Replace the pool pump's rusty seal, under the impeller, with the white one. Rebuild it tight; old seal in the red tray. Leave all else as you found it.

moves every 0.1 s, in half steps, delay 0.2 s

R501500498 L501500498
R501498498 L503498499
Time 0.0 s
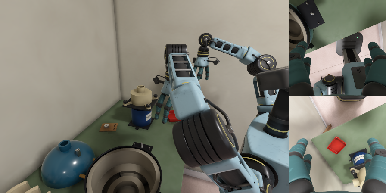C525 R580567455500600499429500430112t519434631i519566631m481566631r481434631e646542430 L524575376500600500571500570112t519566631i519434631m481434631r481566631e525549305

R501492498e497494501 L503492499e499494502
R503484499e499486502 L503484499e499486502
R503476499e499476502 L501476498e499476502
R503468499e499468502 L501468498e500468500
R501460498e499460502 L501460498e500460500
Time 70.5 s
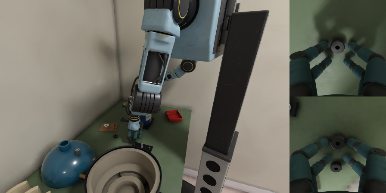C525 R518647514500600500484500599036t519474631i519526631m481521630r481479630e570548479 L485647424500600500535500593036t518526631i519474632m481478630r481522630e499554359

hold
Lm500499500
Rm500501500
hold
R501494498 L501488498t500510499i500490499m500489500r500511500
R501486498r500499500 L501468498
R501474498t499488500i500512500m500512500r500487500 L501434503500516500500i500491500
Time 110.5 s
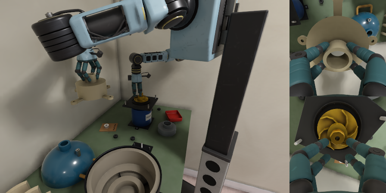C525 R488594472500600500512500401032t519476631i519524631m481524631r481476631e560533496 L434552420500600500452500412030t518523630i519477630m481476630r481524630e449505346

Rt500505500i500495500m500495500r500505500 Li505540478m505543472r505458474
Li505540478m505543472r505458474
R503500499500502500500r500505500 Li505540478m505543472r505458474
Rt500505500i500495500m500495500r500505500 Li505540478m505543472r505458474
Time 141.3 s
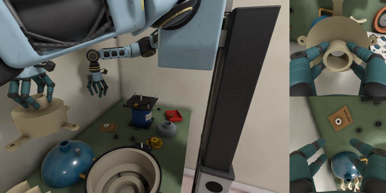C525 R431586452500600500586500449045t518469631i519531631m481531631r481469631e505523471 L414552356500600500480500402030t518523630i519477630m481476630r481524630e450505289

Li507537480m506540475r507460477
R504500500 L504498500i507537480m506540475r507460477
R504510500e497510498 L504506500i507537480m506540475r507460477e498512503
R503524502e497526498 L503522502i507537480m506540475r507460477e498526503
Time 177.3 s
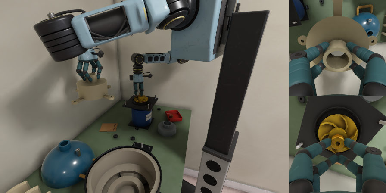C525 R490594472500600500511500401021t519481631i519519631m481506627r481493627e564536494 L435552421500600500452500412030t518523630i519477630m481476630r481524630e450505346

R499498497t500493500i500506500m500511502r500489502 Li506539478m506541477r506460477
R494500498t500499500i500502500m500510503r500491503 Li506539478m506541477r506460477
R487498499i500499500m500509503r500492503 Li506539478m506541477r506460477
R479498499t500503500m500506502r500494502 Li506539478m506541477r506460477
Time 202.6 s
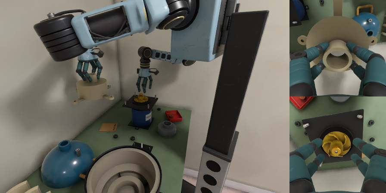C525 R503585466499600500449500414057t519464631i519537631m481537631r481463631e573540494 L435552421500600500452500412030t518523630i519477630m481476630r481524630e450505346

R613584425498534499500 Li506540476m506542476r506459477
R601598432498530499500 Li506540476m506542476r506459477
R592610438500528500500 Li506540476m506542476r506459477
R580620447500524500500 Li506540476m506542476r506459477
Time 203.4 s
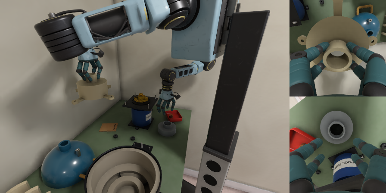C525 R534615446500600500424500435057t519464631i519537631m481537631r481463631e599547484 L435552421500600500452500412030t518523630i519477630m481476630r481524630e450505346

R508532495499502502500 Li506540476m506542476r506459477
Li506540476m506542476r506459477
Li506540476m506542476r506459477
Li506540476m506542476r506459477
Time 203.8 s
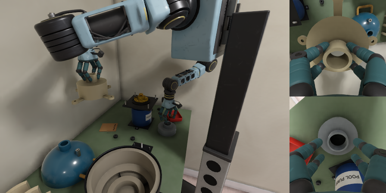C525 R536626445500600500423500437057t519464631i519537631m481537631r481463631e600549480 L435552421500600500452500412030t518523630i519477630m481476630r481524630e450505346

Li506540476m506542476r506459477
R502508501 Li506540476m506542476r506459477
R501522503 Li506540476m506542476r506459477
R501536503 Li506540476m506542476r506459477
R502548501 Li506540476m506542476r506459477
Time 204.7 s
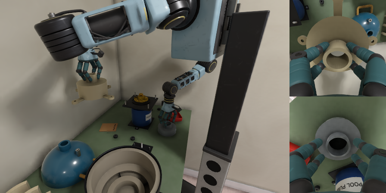C525 R536633445500600500422500437057t519464631i519537631m481537631r481463631e599549479 L435552421500600500452500412030t518523630i519477630m481476630r481524630e450505346

R503510499t500519496i500471493m500471493r500529493 Li506540476m506542476r506459477
R503504499t500502500i500495500m500501500r500501500 Li506540476m506542476r506459477
Rt500511498i500484496m500483496r500517496 Li506540476m506542476r506459477
Rt500524492i500465485m500464485r500537484 Li506540476m506542476r506459477
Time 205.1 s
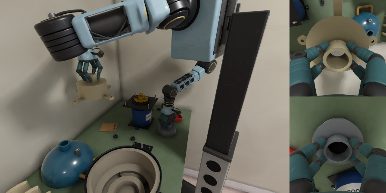C525 R536637445500600500422500437040t519472631i519528631m481529631r481471631e598550477 L435552421500600500452500412030t518523630i519477630m481476630r481524630e450505346

Rt500536482i500450468m500449468r500551467 Li506540476m506542476r506459477
Rt499533484i500453471m500452471r500548470 Li506540476m506542476r506459477
R503496499t499528488i500457477m500457477r500543477 Li506540476m506542476r506459477
R503478499t498522492i500463483m500463483r500537483 Li506540476m506542476r506459477
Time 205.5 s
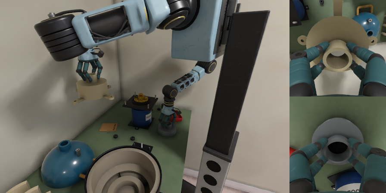C525 R536637445500600500422500437034t520475630i519526630m481526630r481474630e598550477 L435552421500600500452500412030t518523630i519477630m481476630r481524630e450505346

R503452499t499520493i500466485m500466485r500533485 Li506540476m506542476r506459477
R502412501t499515496i500473490m500473490r500527490 Li506540476m506542476r506459477
R498378503500496500500i500474490r500526490 Li506540476m506542476r506459477
R490354508500492500500t499518494i500470488m500470488r500530488 Li506540476m506542476r506459477
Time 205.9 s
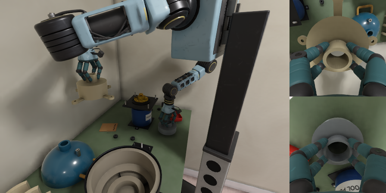C525 R536633445500600500422499437035t520475630i519526631m481527631r481474630e599550478 L435552421500600500452500412030t518523630i519477630m481476630r481524630e450505346

R481344514500484500500t499521493i500467486m500466486r500534486 Li506540476m506542476r506459477
R468344524501474498500t499523491i500464483m500463483r500537483 Li506540476m506542476r506459477
R453350536501464498500m500464483 Li506540476m506542476r506459477
R432362549501450498500 Li506540476m506542476r506459477
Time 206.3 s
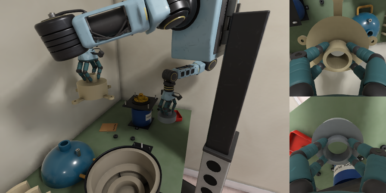C525 R534610446499600499426499433035t520475630i519526631m481527631r481473630e601547483 L435552421500600500452500412030t518523630i519477630m481476630r481524630e450505346

R415376562501438498500t498522492i501465484m501465484r501536484 Li506540476m506542476r506459477
R399396571500424500500 Li506540476m506542476r506459477
R390416579502416501500 Li506540476m506542476r506459477
R385436583502412501500 Li506540476m506542476r506459477
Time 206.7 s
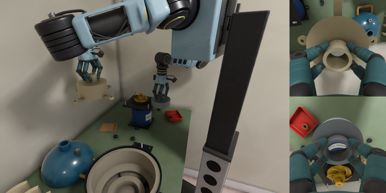C525 R523589454500600500447500416035t520475630i519526631m481527631r481474630e591545490 L435552421500600500452500412030t518523630i519477630m481476630r481524630e450505346

R385452583502412501500 Li506540476m506542476r506459477
R397468574500420500500 Li506540476m506542476r506459477
R418480561500434500500 Li506540476m506542476r506459477
R449490538501456503500 Li506540476m506542476r506459477
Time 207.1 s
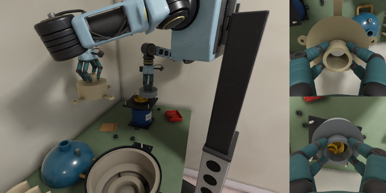C525 R504579466500600500491500400035t519475630i519526631m481527631r481474630e574538497 L435552421500600500452500412030t518523630i519477630m481476630r481524630e450505346

R475494520 Li506540476m506542476r506459477
Li506540476m506542476r506459477
Li506540476m506542476r506459477
Li506540476m506542476r506459477
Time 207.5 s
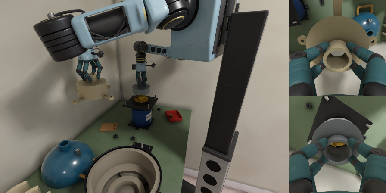C525 R495578472500600500516500401035t519475630i519526631m481527631r481474630e566532500 L435552421500600500452500412030t518523630i519477630m481476630r481524630e450505346

Li506540476m506542476r506459477
R502508501 Li506540476m506542476r506459477
R502522501 Li506540476m506542476r506459477
R502544501 Li506540476m506542476r506459477
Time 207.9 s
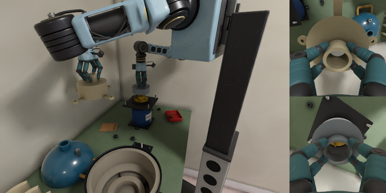C525 R495578473500600500516500401035t519475630i519526631m481527631r481474630e566532500 L435552421500600500452500412030t518523630i519477630m481476630r481524630e450505346

R503562499 Li506540476m506542476r506459477
R503570499500500500500i501465484m501464484r501536484 Li506540476m506542476r506459477
R503566499 Li506540476m506542476r506459477
R504554500 Li506540476m506542476r506459477
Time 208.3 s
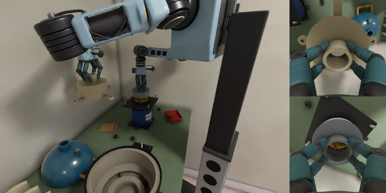C525 R494585473500600500516500401035t519475630i519526631m481527631r481474630e567533499 L435552421500600500452500412030t518523630i519477630m481476630r481524630e450505346

R504540500i501465484m501464484r501536484 Li506540476m506542476r506459477
R504528500i501465484m501464484r501536484 Li506540476m506542476r506459477
R503518499i501465484m501464484r501536484 Li506540476m506542476r506459477
R503510499i501465484m501464484r501536484 Li506540476m506542476r506459477
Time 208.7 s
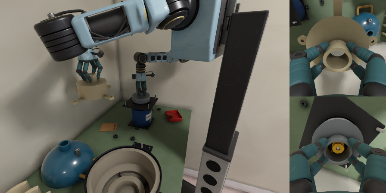C525 R494594473500600500516500401035t519475630i519526631m481527631r481474630e567536497 L435552421500600500452500412030t518523630i519477630m481476630r481524630e450505346

Ri501465484m501464484r501535484 Li506540476m506542476r506459477
Ri501465484m501464484r501536484 Li506540476m506542476r506459477
Ri501465484m501464484r501536484 Li506540476m506542476r506459477
Ri501465484m501464484r501536484 Li506540476m506542476r506459477
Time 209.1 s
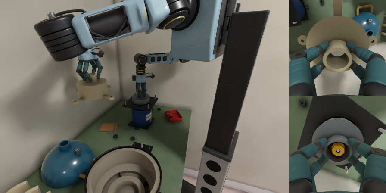C525 R494595473500600500516500401035t519475630i519526631m481527631r481474630e567536497 L435552421500600500452500412030t518523630i519477630m481476630r481524630e450505346

Ri501465484m501464484r501536484 Li506540476m506542476r506459477
R503502499t499515495i501474490m501474490r501526490 Li506540476m506542476r506459477
Rt500505499i500492498m500492498r500508498 Li506540476m506542476r506459477
Rt500499500i500501500m500501500r500499500 Li506540476m506542476r506459477
Rt500497500i500503500m500503500r500497500 Li506540476m506542476r506459477
R503496499t500495500i500506500m500505500r500495500 Li506540476m506542476r506459477
R504478500t499492500i500508500m500508500r500492500 Li506540476m506542476r506459477
R504450498500502500500t499491501i500509500m500508500r500492500 Li506540476m506542476r506459477
R508412491500510500500t499495501i500505501m500504501r500495501 Li506540476m506542476r506459477
R514390475500524500500t499504501i500495501m500495501r500505501 Li506540476m506542476r506459477
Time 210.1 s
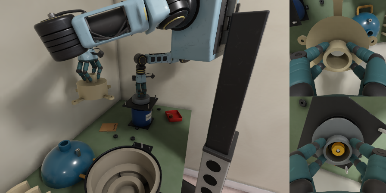C525 R494595473500600500516500401047t520469630i519532631m481532631r481468630e567536497 L435552421500600500452500412030t518523630i519477630m481476630r481524630e450505346

R529414445500558500500t500509500i500491500m500490500r500509500e496514481 Li506540476m506542476r506459477
R542460413500590500500t500505499i500491499m500492499r500509499 L509496504500502500500i506540476m506542476r506459477
R553512392498614499500t500518495i500472491m500472491r500528491 L532500523500510500500i506540476m506542476r506459477
R558548380498622499500t500506499i500491498m500491498r500509498 L561504546502518501500i506540476m506542476r506459477
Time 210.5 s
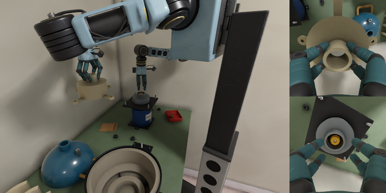C525 R496581470499600500505500400048t518468631i519532631m481532631r481468631e567535498 L435552421500600500452500412030t518523630i519477630m481476630r481524630e450505346

R561572380498622499500t500518495i500474491m500474491r500525491 L584508569502524501500i506540476m506542476r506459477
R564586382500620500500t500494503i500510504m500510504r500490504 L599508583502528501500i506540476m506542476r506459477
R565596385500618500500 L605510587500530500500i506540476m506542476r506459477
R565600385499614502500 L605510587500532500500i506540476m506542476r506459477
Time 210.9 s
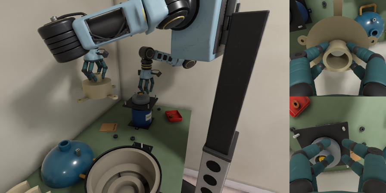C525 R504585452500600500445500417018t519480628i519514627m481514627r481485627e572545486 L442553427500600500445500416030t518523630i519477630m481476630r481524630e449507351

R561606387499608502500i500509502m500509502 L608512584500532500500i506540476m506542476r506459477
R556606391499598502500t500499500 L607514586500532500500i506540476m506542476r506459477
R548602412499580502500 L608516584502532501500i506540476m506542476r506459477
R536590433499560502500r500499500 L607516586502532501500i506540476m506542476r506459477
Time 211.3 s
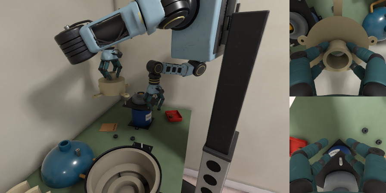C525 R514601434501600500406501466034t519474631i519524631m481524631r481476631e581553470 L458555441500600499432499427030t518523630i519477630m481476630r481524630e450511366

R522562462 L607518586503532499500i506540476m506542476r506459477
R512532482499516502500 L607520586501532498500i506540476m506542476r506459477
L606526583501532498500i506540476m506542476r506459477
L601532580503530499500i506540476m506542476r506459477
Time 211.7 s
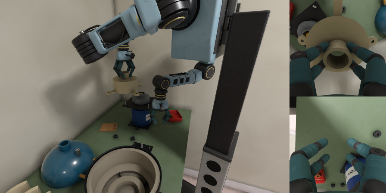C525 R520616422500600500400500503036t519474631i519526631m481526631r481474631e588555458 L474558455499600499420499440030t518523630i519477630m481476630r481524630e455514382

L588542566502526501500i506540476m506542476r506459477e554504575
L571546553502520501500i506540476m506542476r506459477
L544534531i506540476m506542476r506460477
L522518514503506499500i506540476m506542476r506459477
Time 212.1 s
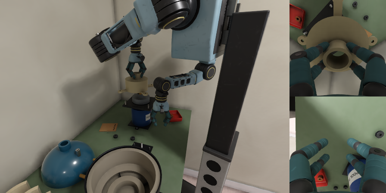C525 R521618421500600500400500506036t519474631i519526631m481526631r481474631e588555457 L489564468500600499411500454030t518523630i519477630m481475630r481524630e463515397

Li506540476m506542476r506459477
Li506540476m506542476r506459477
Li506540476m506542476r506459477
Li506540476m506542476r506459477
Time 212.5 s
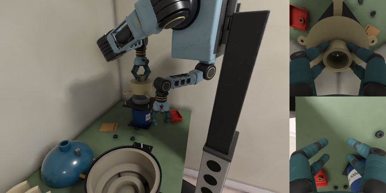C525 R521618422500600499400500505036t519474631i519526631m481526631r481474631e588555457 L495569473499600500409499459030t518523630i519477630m481476630r481524630e467516402

Li506540476m506542476r506459477
Li506540476m506542476r506459477
R499500497 Li506540476m506542476r506459477
L499498497i506540476m506542476r506459477
Li506540476m506542476r506459477
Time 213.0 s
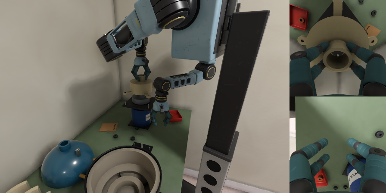C525 R521618421500600499400500505036t519474631i519526631m481526631r481474631e588555457 L495569473500600500409500459030t518523630i519477630m481476630r481524630e467516401

Li506540476m506542476r506459477
Li506540476m506542476r506459477
Li506540476m506542476r506459477
Li506540476m506542476r506459477
L502504497i506540476m506542476r506459477
L500518496i506540476m506542476r506459477
L502536494i506540476m506542476r506459477
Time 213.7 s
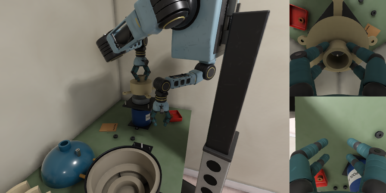C525 R521618421500600499400500505036t519474631i519526631m481526631r481474631e588555457 L494569473500600500409500459030t518523630i519477630m481476630r481524630e467516401

L500550496i506540476m506542476r506459477
L502552497i506540476m506542476r506459477
L502546497500500500500i506540476m506542476r506460477
L503534499i506540476m506542476r506459477
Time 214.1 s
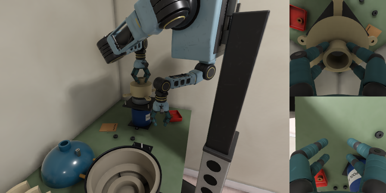C525 R521618421500600499400500505036t519474631i519526631m481526631r481474631e588555457 L494574472500600500409500459030t518523630i519477630m481476630r481524630e468518401

L504528498i506540476m506542476r506459477
L503524499i506540476m506542476r506459477
L501526498i506540476m506542476r506460477
L501526498i506540476m506542476r506460477
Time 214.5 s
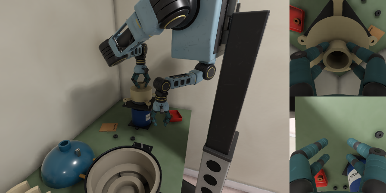C525 R521618421500600499400500505036t519474631i519526631m481526631r481474631e588555457 L494581472500600500409500459030t518523630i519477630m481476630r481524630e469521400

L501526498i506540476m506542476r506459477
L502518497i506540476m506542476r506459477
Li506540476m506542476r506459477
Li506540476m506542476r506460477
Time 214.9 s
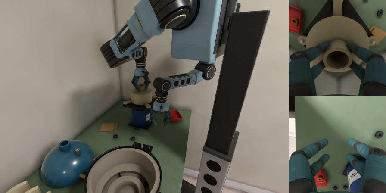C525 R521618421500600499400500505036t519474631i519526631m481526631r481474631e588555457 L494586472500600500409500459030t518523630i519477630m481476630r481524630e471522400

Li506540476m506542476r506460477
Li506540476m506542476r506459477
Li506540476m506542476r506459477
R503496502502502501500 L501500498t499482494i504531485m504532485r504469486
R506486513502506501500 L501500498500500500500t500495498i502510497m502510497r502491497
R515476529500512500500 Lt500501500i500499500m500499500r500501500
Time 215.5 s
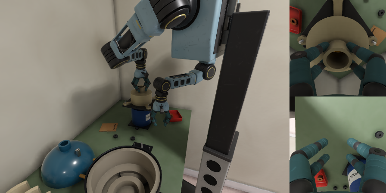C525 R521618421500600499400500505036t519474631i519526631m481526631r481474631e588555457 L494587472500600500409500459030t518523630i519477630m481475630r481524630e471523400

R532474549500520500500 Lt500503500i500497500m500497500r500503500
R552476567500526500500 L501494498t500505500i500494500m500495500r500505500
R565482580501532498500 L501474498t500509500i500491500m500492500r500508500
R569486585501534498500 L502446497500498500500t500509501i500490500m500491500r500508500
